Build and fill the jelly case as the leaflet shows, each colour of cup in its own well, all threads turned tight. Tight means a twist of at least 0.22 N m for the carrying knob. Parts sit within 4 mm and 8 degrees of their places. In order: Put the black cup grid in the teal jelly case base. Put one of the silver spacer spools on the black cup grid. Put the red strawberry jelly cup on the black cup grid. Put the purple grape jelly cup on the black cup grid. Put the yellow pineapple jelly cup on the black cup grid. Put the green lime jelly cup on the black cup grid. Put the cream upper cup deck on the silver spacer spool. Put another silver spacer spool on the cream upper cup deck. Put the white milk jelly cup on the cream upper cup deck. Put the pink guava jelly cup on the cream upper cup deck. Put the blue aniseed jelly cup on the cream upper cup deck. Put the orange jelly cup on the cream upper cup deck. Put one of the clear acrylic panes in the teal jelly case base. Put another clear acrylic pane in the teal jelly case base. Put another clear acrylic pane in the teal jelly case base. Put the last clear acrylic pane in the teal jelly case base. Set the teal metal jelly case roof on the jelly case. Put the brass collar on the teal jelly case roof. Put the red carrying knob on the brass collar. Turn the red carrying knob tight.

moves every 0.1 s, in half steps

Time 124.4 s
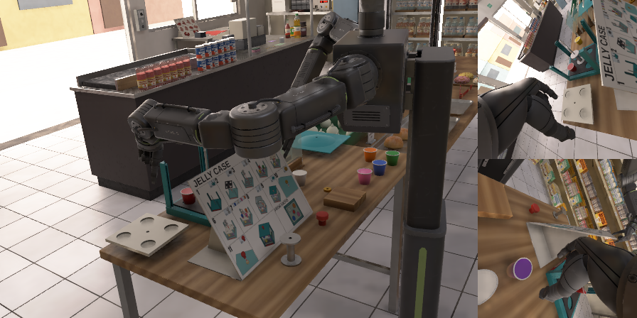C521 R531655638468595501486496401045t513500604i512578606m505537562r492534556l482533550e585556687 L437619529483599499507500400043t513499605i513423606m505463562r491466556l482468550e504573463

R502500504
hold
hold
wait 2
R504496504
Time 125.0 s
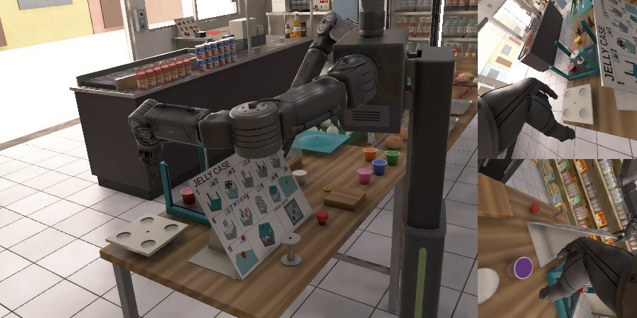C521 R531655639468595501486496401045t513500604i512578606m505537562r492534556l482533550e585556688 L437619529483599499507500400043t513499605i513423606m505463562r491466556l482468550e504573463

R507490518502500502500
R514482537502502504500
R524476555502502506500e576496509
R535474568502504506500e604508509
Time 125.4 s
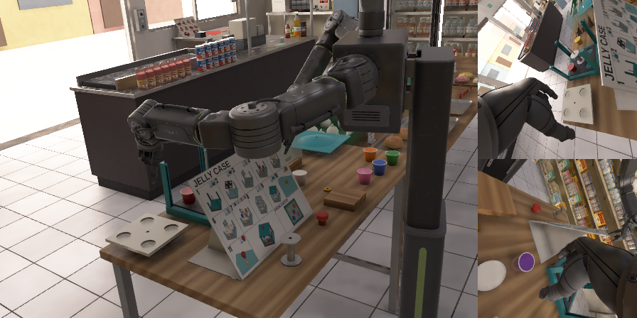C521 R533652646466594502485497401045t513500604i512578606m505537562r492534556l482533550e592555688 L437619529483599499507500400043t513499605i513423606m505463562r491466556l482468550e504573463

R547476570500504506500e624524503
R555486560498502504500e630546496
R558502541496498502500e627580488
R551520514496494498500e613608475
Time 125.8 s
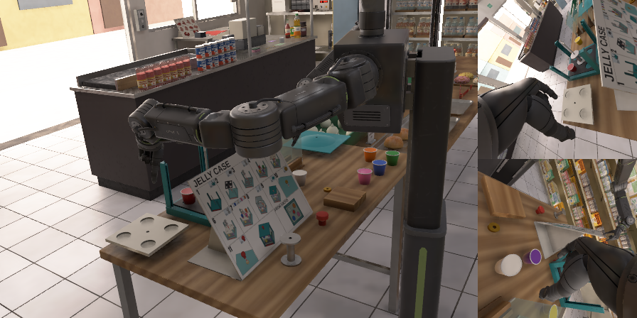C521 R542650655463593500485494401045t513500604i512578606m505537562r492534556l482533550e614562688 L438619529483599499507500400043t513499605i513423606m505463562r491466556l482468550e504573463

R535536486496490496500
R514548461498486496500
R487550439500482496500
R463546426502480498500e480650457
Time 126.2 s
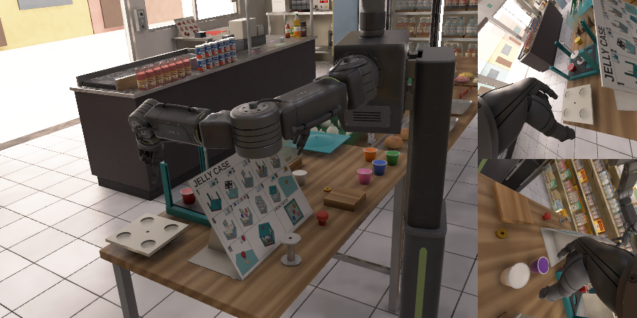C521 R544658649466594496493493400045t513500604i512578606m505537562r492534556l482533550e625586682 L438619529483599499507500400043t513499605i513423606m505463562r491466556l482468550e504573463

R447536424506478498500e456636458
R441524429510480500500e444612461
R445512442510482500500e441584469
R458504456508488502500e451558476
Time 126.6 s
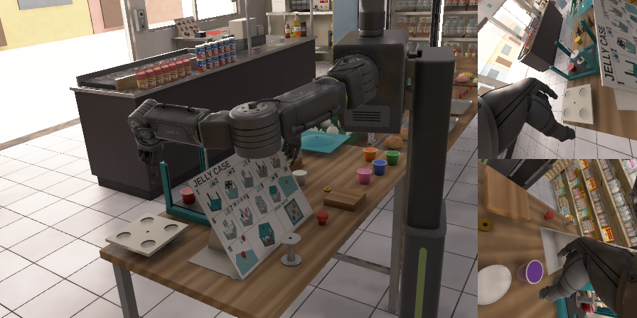C521 R534662637466594496505498400045t513500604i512578606m505537562r492534556l482533550e617606676 L437619529483599499507500400043t513499605i513423606m505463562r491466556l482468550e504573463

R475500473506494502500
hold
hold
R502500500500500500500
hold
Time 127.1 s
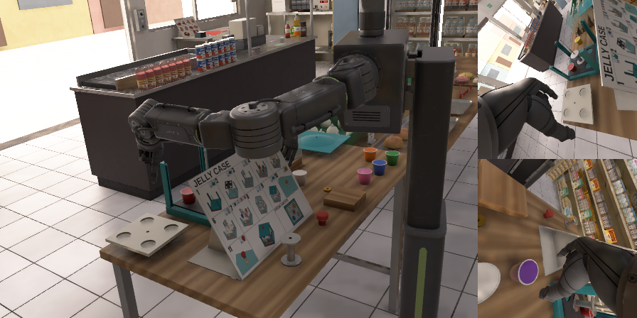C521 R532662635466594498506500400045t513500604i512578606m505537562r492534556l482533550e614610674 L437619529483599499507500400043t513499605i513423606m505463562r491466556l482468550e504573463

hold
R502514500
R502528500
R502538500
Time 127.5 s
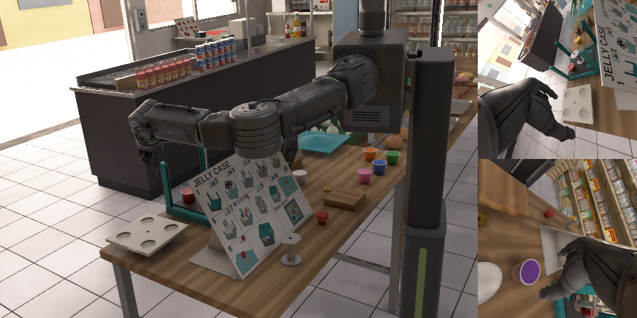C521 R532665635466594498506500400045t513500604i512578606m505537562r492534556l482533550e613611673 L437619529483599499507500400043t513499605i513423606m505463562r491466556l482468550e504573463

R502538500
R502528500
hold
hold
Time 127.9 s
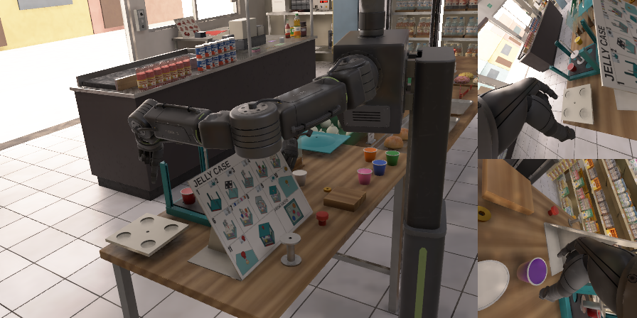C521 R531670635466594498506500400045t513500604i512578606m505537562r492534556l482533550e613613672 L437619529483599499507500400043t513499605i513423606m505463562r491466556l482468550e504573463

hold
hold
R502516500
R502532500t500502500i501499499
R504548500t500505500i501498500
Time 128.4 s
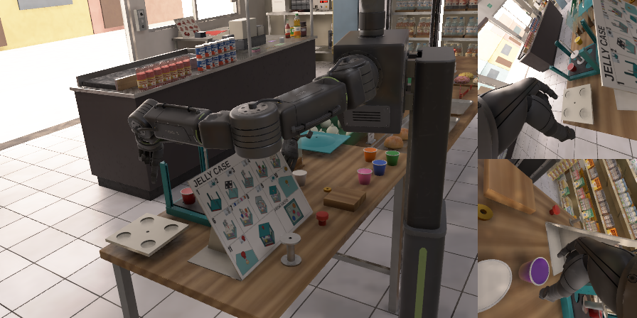C521 R531672635466594498506500400044t513500604i512578606m505537562r492534556l482533550e613614671 L437619529483599499507500400043t513499605i513423606m505463562r491466556l482468550e504573463

R504552498500498500500t500510501i500494501m500500498r500500498l500500498
R504546498t500505500i500496500m500500501r500500499l501500500
R502534498t500503500m500500501r500500501
R502518500i500499500r500500501l500500501
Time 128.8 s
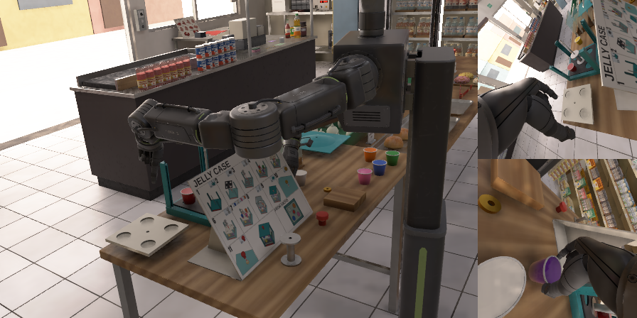C521 R532680635466594497507500400034t513508605i513573606m505537562r492534555l483533550e612618668 L437619529483599499507500400043t513499605i513423606m505463562r491466556l482468550e504573463

R502508500t500501500i500498500
Rt500506500i500493500m500500498r500500498l500500498
Rt500503500i500497500m501500500r500500499l501500500
Rt500499500i499500500m500500501r500500501l501500500
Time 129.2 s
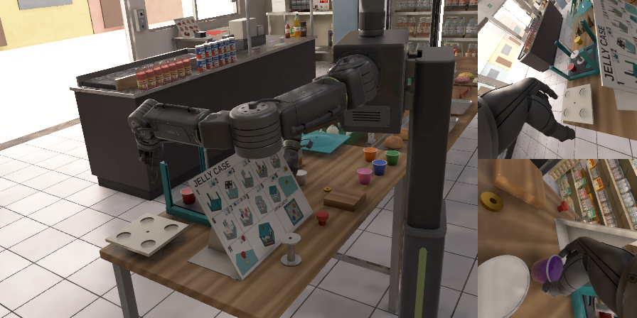C521 R532682635466594498507500400031t513510605i513570606m506537562r492534555l483533550e612618668 L437619529483599499507500400043t513499605i513423606m505463562r491466556l482468550e504573463

Rt500503500i500496500m500500501r500500501
Rt500509499i500491499m500500497r500500498l500500498
Ri501491499m500500497
Rt500510499i501491499m500500497
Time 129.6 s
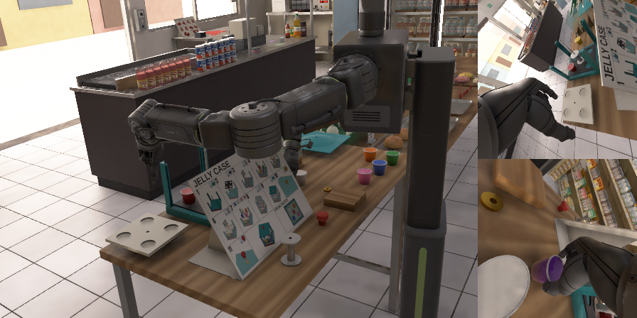C521 R532682635466594498507500400029t513511604i513568605m505537560r492533553l482533548e612618668 L437619529483599499507500400043t513499605i513423606m505463562r491466556l482468550e504573463

Rt500510499i501491499m500500497r500500498l500500498
Rr500500498
Rm500500497r500500498l501500498
hold
Rt501510499m500500497r500500498l500501498
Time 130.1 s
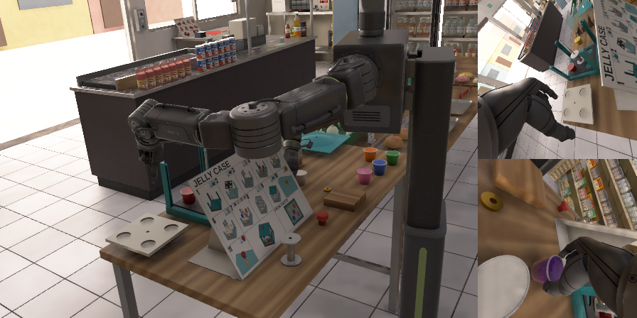C521 R532682635466594498507500400029t513511604i513568605m505537556r492533551l483533546e612618668 L437619529483599499507500400043t513499605i513423606m505463562r491466556l482468550e504573463

R502488500
R500472500
R498444500m500501498r500501498l500501498
R494414498
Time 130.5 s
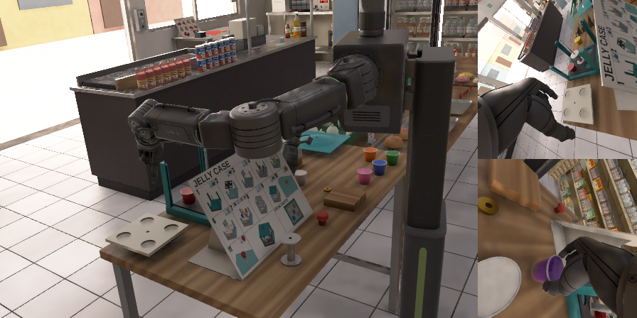C521 R531676635466594498507500400029t513511604i513568605m505537553r492534549l482534544e612617669 L437619529483599499507500400043t513499605i513423606m505463562r491466556l482468550e504573463

R492388498
R490374496
R488366495r499501499
R488364495e478450537
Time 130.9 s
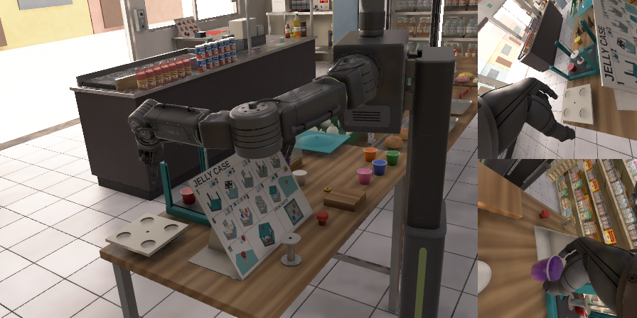C521 R529654634466594498507500400029t513511604i513568605m505538553r492535547l482535543e611610675 L437619529483599499507500400043t513499605i513423606m505463562r491466556l482468550e504573463

R488362495e472440541
R488362495e468430543
R484368493e460436536
R474376491e451440532
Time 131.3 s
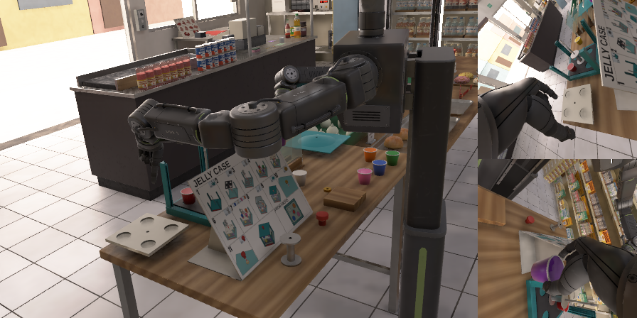C521 R526631634466594498507500400029t513511604i513568605m505538553r491535547l482535543e606598682 L437619529483599499507500400043t513499605i513423606m505463562r491466556l482468550e504573463

R457400484e429458521
R429430475e404476508
R403460468e384484497
R386480461e370484486
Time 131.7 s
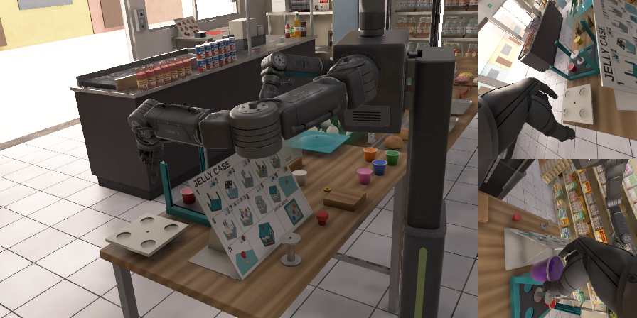C521 R513620629467594497507500400029t513511604i513568605m505538553r491535547l482535543e592593684 L437619529483599499507500400043t513499605i513423606m505463562r491466556l482468550e504573463

R376492458e371486476
R376500456e373484466
R388516461e390494459
R407542468e416508458
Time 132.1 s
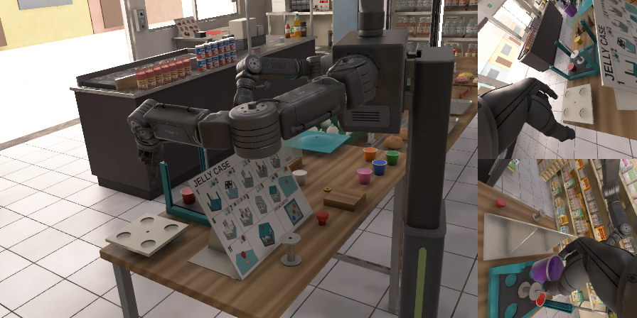C521 R492621623467594497507500400029t513511604i513568605m505538553r491535547l482535543e570590679 L437619529483599499507500400043t513499605i513423606m505463562r491466556l482468550e504573463

R433572477
R457602486
R474624491
R484636493
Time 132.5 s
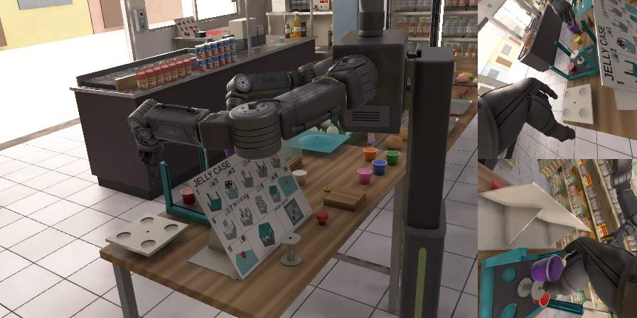C521 R484638620467594497507500400029t513511604i513568605m505538553r491535547l482535543e563596673 L437619529483599499507500400043t513499605i513423606m505463562r491466556l482468550e505573463

R488640493
R488640495
R490630496
R492614496
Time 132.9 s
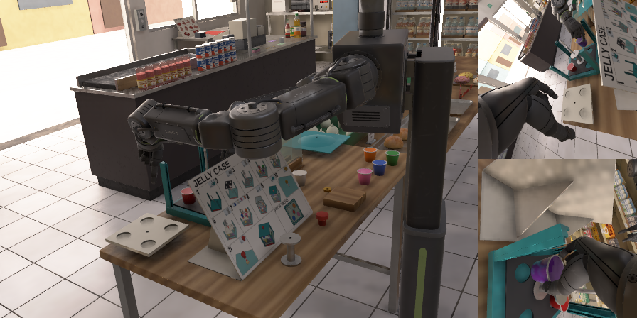C521 R481661619467594497507500400029t513511604i513568605m505538553r491535547l482535543e561606666 L437619529483599499507500400043t513499605i513423606m505463562r491466556l482468550e505573463

R496584496
R500550498
hold
hold
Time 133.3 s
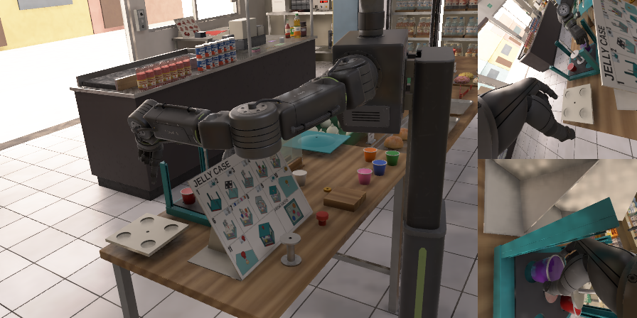C521 R480669619466594498507500400029t513511604i513568605m505538553r491535547l482535543e560611662 L437619529483599499507500400043t513499605i513423606m505463562r491466556l482468550e505573463

hold
R504498502
hold
R504504502
R504512504
R502518504
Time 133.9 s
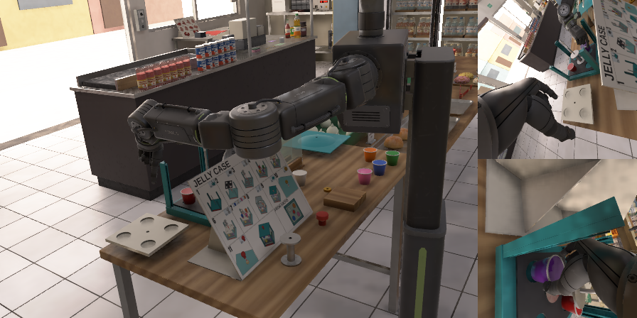C521 R481670619466594498507500400029t513511604i513568605m505538553r491535547l482535543e561611662 L437619529483599499507500400043t513499605i513423606m505463562r491466556l482468550e505573463

R502518504
R502516502
R502512500
R504508500
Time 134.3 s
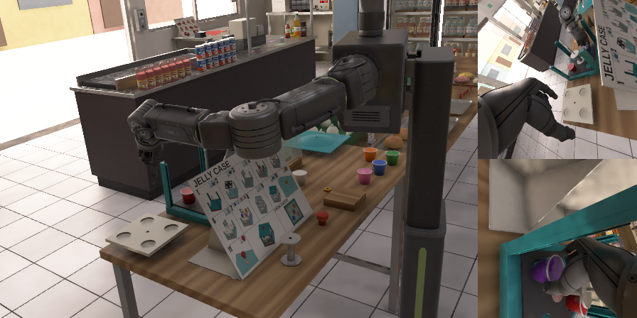C521 R480673619466594498507500400029t513511604i513568605m505538553r491535547l482535543e560612660 L437619529483599499507500400043t513499605i513423606m505463562r491466556l482468550e505573463

hold
hold
hold
hold
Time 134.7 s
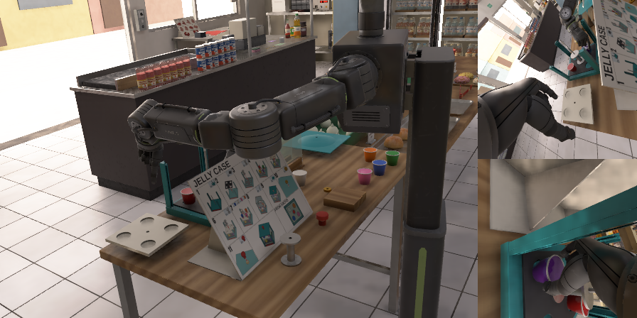C521 R481674619466594498507500400029t513511604i513568605m505538553r491535547l482535543e560612660 L437619529483599499507500400043t513499605i513423606m505463562r491466556l482468550e505573463

hold
R502496500t501505500i500495500
Rt501500500i500499500
R502494500t500499500i500501500
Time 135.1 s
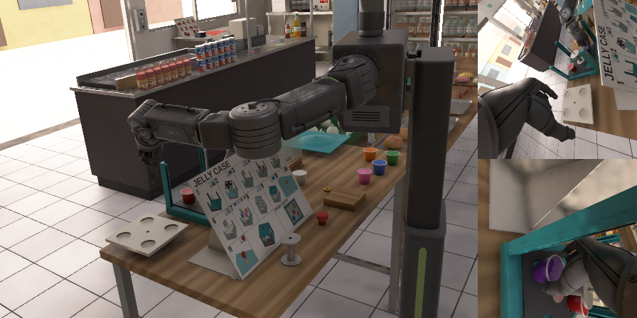C521 R481674619466594498507500400031t514510604i513569605m505538553r491535547l482535543e560612660 L437619529483599499507500400043t513499605i513423606m505463562r491466556l482468550e505573463

R502492502t499499500i500502500
R502484502t499498500i500502500
R504474502500502500500t499500500i501500500
R504470506498510500500t500494500i500505500m500500501r500500501l500500501
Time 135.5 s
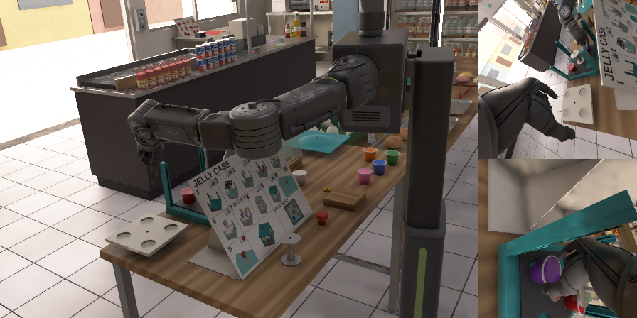C521 R481671620466594498506500400033t513508604i513571605m505538553r491535547l482535543e561612661 L437619529483599499507500400043t513499605i513423606m505463562r491466556l482468550e505573463

R505470514496520500500t500492500i500509500m500499505l501498502
R505480522494530498500i500507500m500498506r500499505l500499504
R505488526492538498500i500503500m500499506r500499504l500499503
R507496528492544498500m500500505
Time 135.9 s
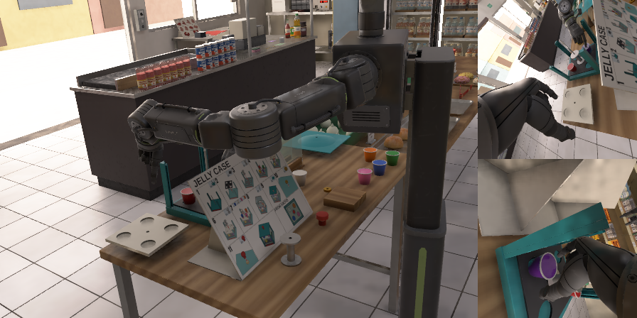C521 R481668623467594501488497401044t513500605i513579605m505536559r491534552l482533546e565611665 L437619529483599499507500400043t513499605i513423606m505463562r491466556l482468550e505573463

R507498530492546498500r500500502l500500501
R507500530492546498500l500500501
R507500530492546498500m500500501r500500502
R505500530492548498500r500500502l501500501
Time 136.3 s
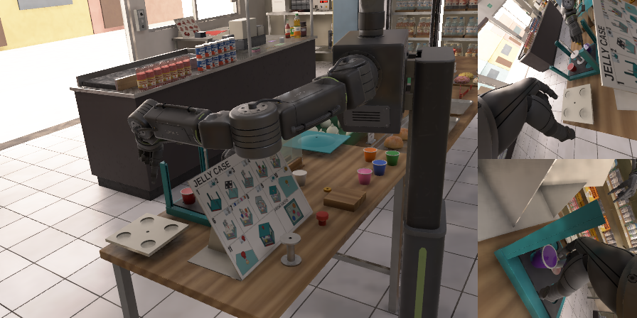C521 R482668629470595505461493408045t513500604i513579605m505536562r491534554l481533548e571611668 L437619529483599499507500400043t513499605i513423606m505463562r491466556l482468550e505573463

R507500530492548496500l501500501e525496515
R507500530492546496500r500500502l501500501e523496513
R507500530492546498500r500500501l500500501e524500511
R507500530492546498500l500500501
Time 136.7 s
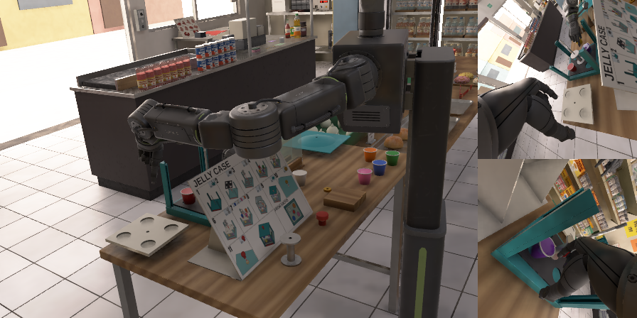C521 R483668634474596509437490423045t513500604i513579605m505536562r491534555l482533549e575611670 L437619529483599499507500400043t513499605i513423606m505463562r491466556l482468550e504573463

R505500530492546498500l500500501
R505500530492548498500
R505500530492548498500
R507500530492548496500
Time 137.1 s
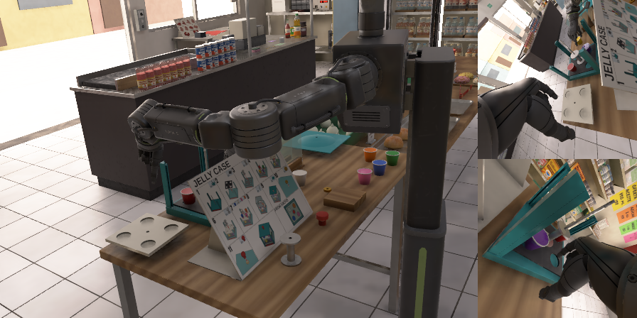C521 R483669639479597511418488444045t513500604i513579605m505536562r491534555l482533550e580613670 L437619529483599499507500400043t513499605i513423606m505463562r491466556l482468550e504573463

R507500530492546496500
R507500532492546496500
R505500532492546498500
R505500530492548498500
